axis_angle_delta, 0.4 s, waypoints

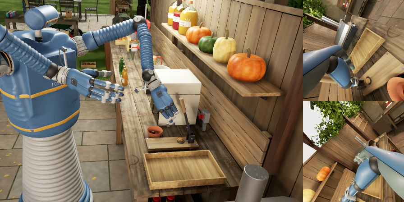R 628 -14 519, 49 86 -15, 86 -51 -10, 154, tips 26 -17 196, 37 167 199, 7 168 200, -22 168 194. L 774 363 194, 37 40 -84, -75 66 -2, 23, tips 26 -40 198, 28 -109 200, 11 -69 119, -18 -65 106. Camera 1445 -927 1018, -48 76 -44, 82 57 7

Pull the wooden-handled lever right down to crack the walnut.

right position: 0.0 -0.1 0.0; rotation: 0.18 0.04 -0.98 0.1
left position: -1.3 -1.1 9.9; rotation: -0.67 0.68 -0.30 9.7; thumb: 0.0 0.0 0.0; index: 0.0 0.0 0.0; middle: 0.0 0.0 0.0; ring: 0.0 0.0 -0.1
